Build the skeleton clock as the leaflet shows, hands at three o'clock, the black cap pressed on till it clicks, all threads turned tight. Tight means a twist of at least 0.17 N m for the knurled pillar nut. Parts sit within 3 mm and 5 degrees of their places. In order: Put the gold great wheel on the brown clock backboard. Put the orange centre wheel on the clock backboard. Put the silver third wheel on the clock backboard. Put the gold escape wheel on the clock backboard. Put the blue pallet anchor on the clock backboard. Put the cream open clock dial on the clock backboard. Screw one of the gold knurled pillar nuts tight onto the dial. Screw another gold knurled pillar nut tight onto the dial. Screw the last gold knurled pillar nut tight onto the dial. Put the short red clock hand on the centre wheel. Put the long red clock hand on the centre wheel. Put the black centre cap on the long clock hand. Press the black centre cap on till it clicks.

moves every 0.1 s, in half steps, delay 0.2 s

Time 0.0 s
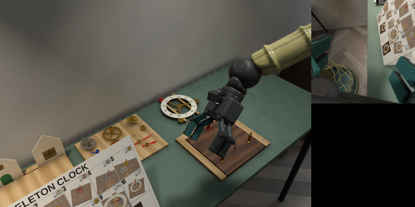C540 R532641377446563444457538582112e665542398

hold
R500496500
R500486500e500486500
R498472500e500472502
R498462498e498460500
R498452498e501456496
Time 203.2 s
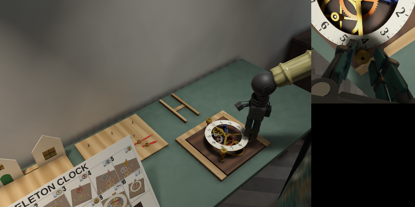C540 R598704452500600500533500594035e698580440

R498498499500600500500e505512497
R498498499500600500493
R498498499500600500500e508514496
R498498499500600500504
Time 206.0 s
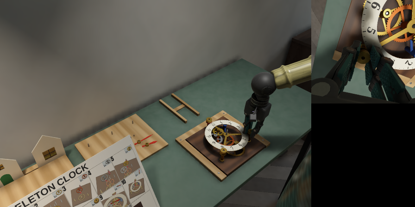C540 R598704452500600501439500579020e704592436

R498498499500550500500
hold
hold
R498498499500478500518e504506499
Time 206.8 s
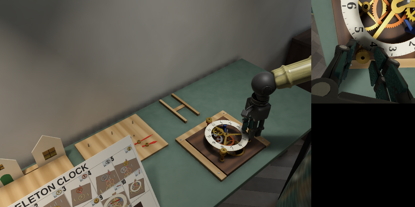C540 R598704452500600500462500592039e705593436

R501500498500398500500
R500500500500398500500
R500498500502398501500e496498501
R501498498502398501500
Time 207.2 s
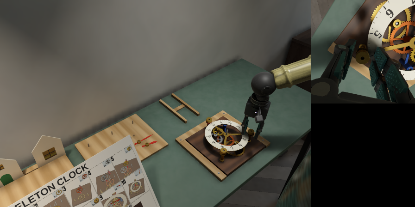C540 R598704452500600500408500540038e704591436

R501498498500398500500
R498498499500400500500e492494504
R498500499501398498500
R498500499500396500500
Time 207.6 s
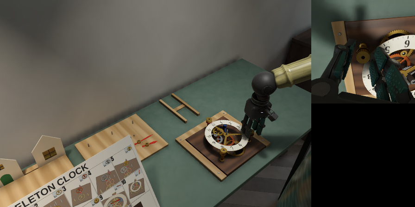C540 R598704452500600500407500464038e704590437

R498500499500396500500e495496503
R501498498502398501500
R501500498502400501500
R500498500500398500500e495492503
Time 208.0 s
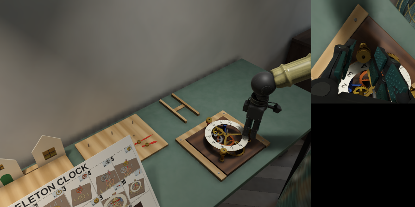C540 R598704452500600500459500409038e703588437

R498498499501396498500
R499500497500398500500e495494503
R499500497500398500500
R500500500500398500500e497496501
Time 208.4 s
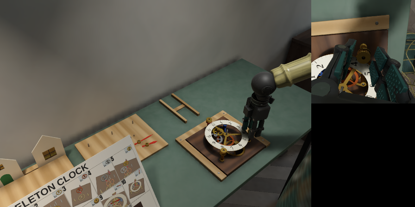C540 R598704452500600500526500403038e702586438

R500498500502398501500
R500498500502398501500
R498498499500398500500e492490504
R499500497500398500500
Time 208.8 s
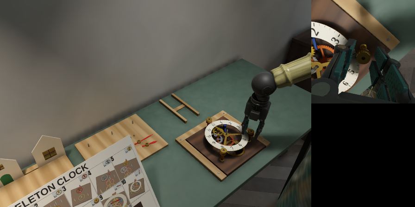C540 R598704452500600501590501457038e701585438

R499500497500398500500e495492503
R500498500500398500500
R500500500500398500500e495490503
R498498499502398501500
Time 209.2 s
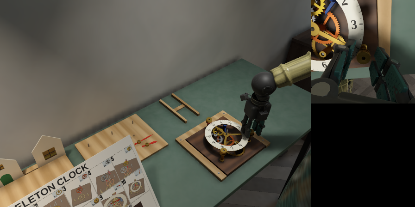C540 R598704452500600500597500524038e700583439

R498498499502402501500e497490501
R501500498501418498500
R501500498501448498478
R498498499500512500500e503504499
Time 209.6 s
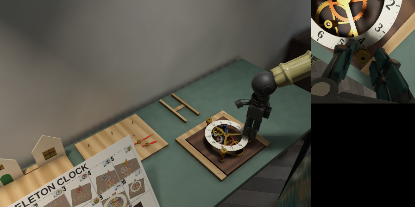C540 R598704452500600500546500589038e699581439

R498498499500572500500
R498500499500598500500e507510498
R498500499500604500500
R498500499500602500495e509510497
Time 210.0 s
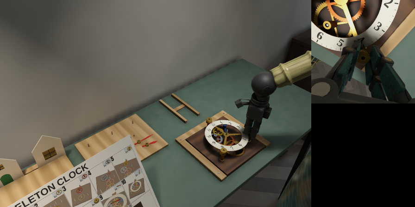C540 R598704452500600500564499577021e698581439

R498500499500602500500
R498500499500602500500e509510497
R498500499500602500500
R498500499500604500500e505512497
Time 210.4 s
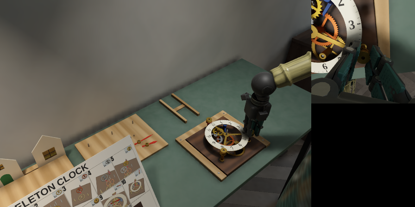C540 R598704452500600500600500510020e700583439

R498500499500604500500
R498500499500602500500
R498500499500602500500e505512497
R498500499500602500500
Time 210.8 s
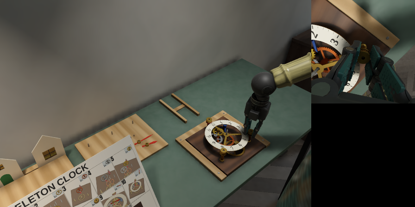C540 R598704452500600500577500437020e701585438

R498500499500602500500
R498500499500602500500e509508497
R498500499500602500500
R498500499500602500500
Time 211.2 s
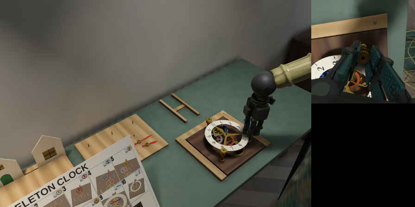C540 R598704452501600500511500401020e701586438

R498500499500602500500e508512496
R498500499500604500500
R498500499500596500500
R498500499500560500500
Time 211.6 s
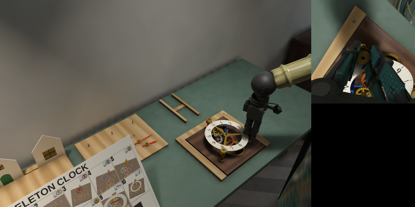C540 R598704452501600500446500416020e703589437

hold
R498500499500504500500
hold
hold
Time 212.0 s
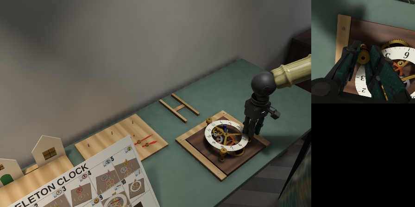C540 R598704452500600500414501449020e703589437

R498500499500542500500
R498500499500580500500e505512497
R498500499500558500500
R498500499501520503500
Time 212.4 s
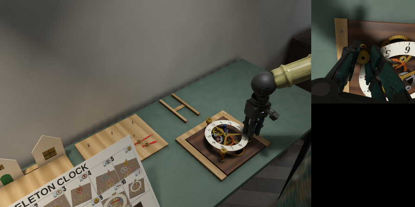C540 R598704452500600500408501461020e703589437

hold
hold
R498498499500544500500
R498498499498580499500
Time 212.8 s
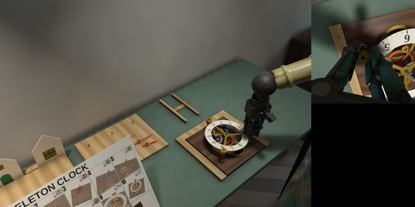C540 R598704452500600501401500486020e704591437

R498500499500558500500
R498500499500522500500
hold
hold
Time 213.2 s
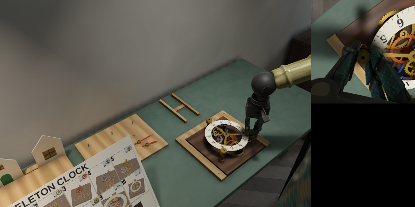C540 R598704452500600501403500524021e704591437

R498500499500542500500
R498500499500582500500e505510497
R498500499500564500500
R498500499500528500500
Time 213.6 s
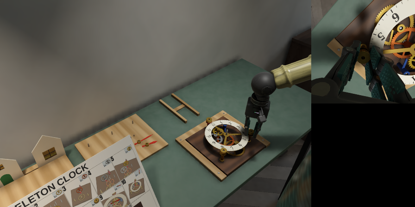C540 R598704452501600500410500545021e704591437

hold
hold
R498500499501542503500
R498500499501582503514
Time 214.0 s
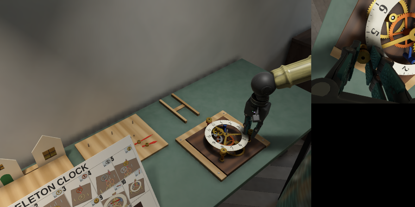C540 R598704452501600500421500562021e704592436

R499498502500566500500
R498498499498526499500
hold
hold
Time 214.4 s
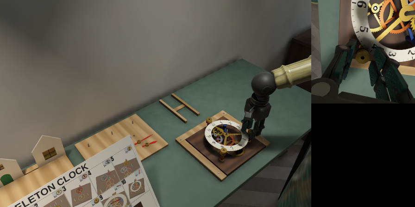C540 R598704452500600500453500588036e704592436

R501496498
R500492500
R500476500
R499458497e516500488
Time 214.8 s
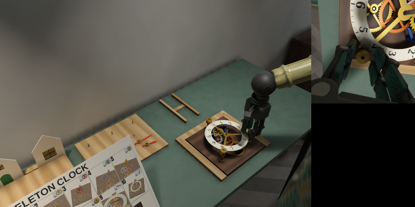C540 R598704452500600500453500588036e705592436

R495444496497504510500e531498476
R490438497489508522514e550496464
R472448497486510529500
R449468496486512531500
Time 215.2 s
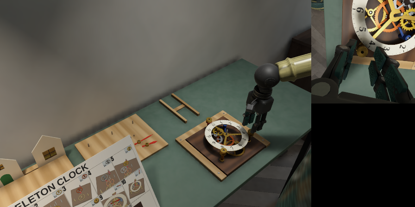C540 R597694451495600498455499589036e709591433

R432486497485512533500
R425496497485512533500
R427498497487512534500
R428498496487512534500
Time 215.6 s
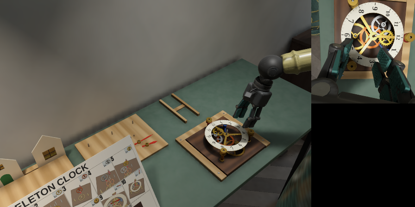C540 R588688451474596490462499593050e713591430

R428498496488512536500
R425498497490512537500e487520506
R427498497490512537500e484526510
R428498496491514535500e481524513
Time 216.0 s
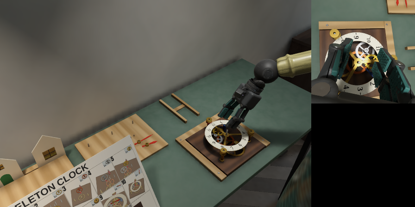C540 R570687450447584485472500596050e709593433

R428498496493514535500e477530513
R428500496492512537500
R432502497493512535500
R435502498495512534500
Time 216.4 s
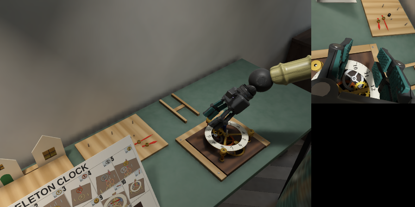C540 R555687450426566485481500598050e705598436

R446504497498512525500e475538511
R461506496499512510500e469500519
R470502496499512502500e462470526
R472504495500512500500
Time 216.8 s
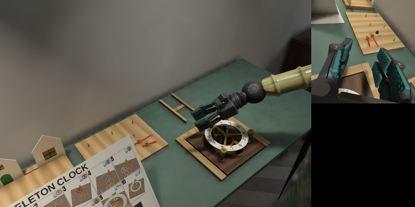C540 R543687450414550489488500599050e700607438

R475504498500512500500
R475504498501512498500
R473504500501514498500
R461506502501520496500
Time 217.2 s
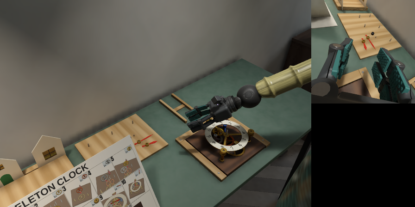C540 R536688449413549498498500600050e691599444

R451510501499524496500e378424538
R441512502500530494500e374448533
R433516499500534494500e360462528
R427516499500536494500e350470523
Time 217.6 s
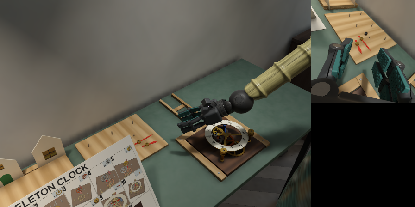C540 R527689450414550511514501599050e670582453

R421516498500538494500e346478515
R422516496499538496500e351488506
R422516496499538496500
R424516494497538495500
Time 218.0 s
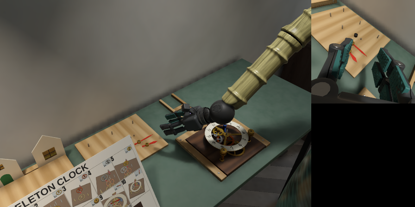C540 R513692450421553531537500593050e640576457

R426516495497536495500
R437526494499530497500
R451536495499518497500
R470542495498508499500
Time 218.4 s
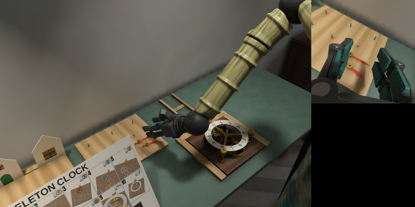C540 R495696450436556552563500578050e611576456

R489538496500504500500e475532498
R499528497e484522497
R499512497
hold
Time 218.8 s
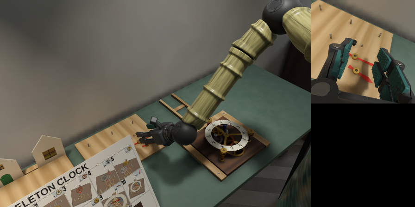C540 R490705449440557556568500573050e599583454

R498496499
hold
hold
R498510499499500502480
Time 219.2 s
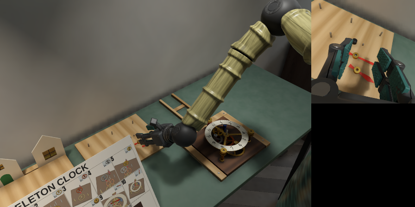C540 R490706449440557556568500574050e598585454

R497520501499498502500
R497526501
R498524499
R499520497
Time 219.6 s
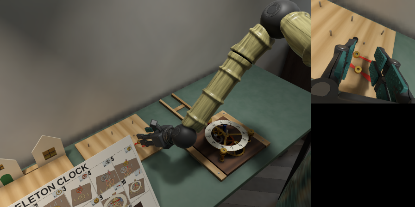C540 R489709449439556555567500574030e598587454

R501516498
R500510500
hold
hold
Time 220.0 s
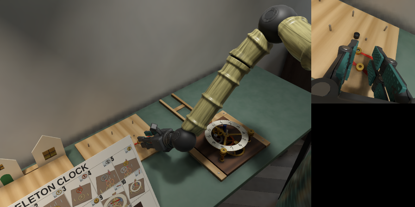C540 R489713449439556555567500574030e598591454

R501498498500500500478
hold
R500500500
hold
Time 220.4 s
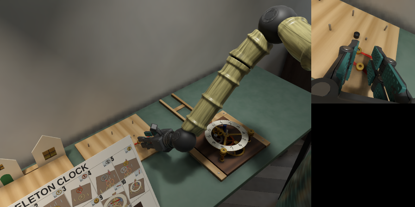C540 R489713449439556555567500574020e598591454

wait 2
R498482499
R503462499
R513438498500496500500e521444500
R532428500500494500500e541434503
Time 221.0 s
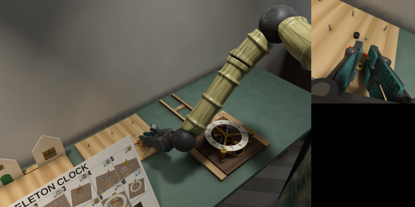C540 R489712449439556555567500574014e598590455

R561440501500494500500
R585460502500494500500
R600476503500494500500
R602480504500494500500
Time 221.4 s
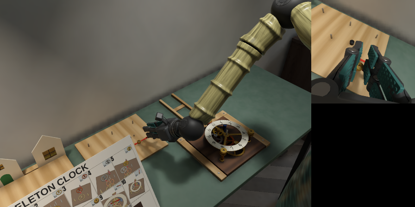C540 R497698449437556553565500576014e608578456

R601480501500494500500e609478502
R597480500500494500500e611480496
R599480500500494500500e619482490
R598480502500494500500e623486483
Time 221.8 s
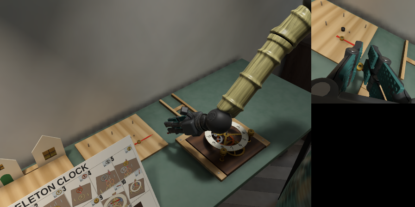C540 R516694450435556551561500579014e632573457

R598478502500494500500e628484476
R599480500500494500500e630486469
R599480500500494500500e633490459
R598480502500494500500e634492449
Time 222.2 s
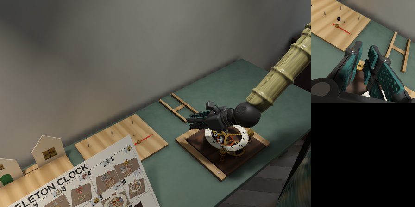C540 R541689450432556547557500582014e659570453

R596482504500494500500
R587486503500494500500
R565508502
R540528500
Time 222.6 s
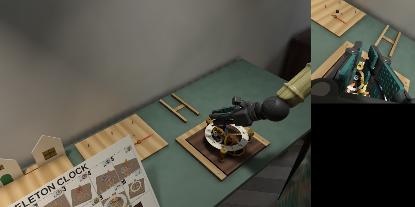C540 R563684450430556544553500585014e689568442

R516534501
R504528501
R500518500
hold
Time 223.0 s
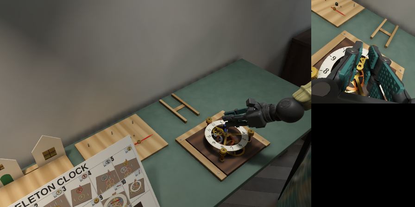C540 R573688451429556543552500586014e702574436

hold
hold
hold
R496508499500498500500
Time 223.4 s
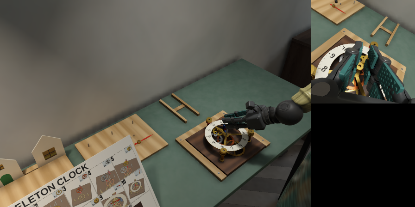C540 R573691451429556543552500586014e702576437

R494516498
R496518499500498500500
R500516500
R500520500
